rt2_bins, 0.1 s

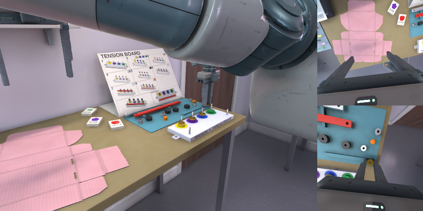R 548 -257 20, 0 0 -100, 12 -99 0, 26. L 471 473 271, 0 0 -100, 0 -100 0, 128. Base. Camera -106 539 380, 75 -56 -35, -60 -80 0

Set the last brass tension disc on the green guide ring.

0 128 128 131 128 128 128 254 128 128 128 128 128 128 0 128 128 128
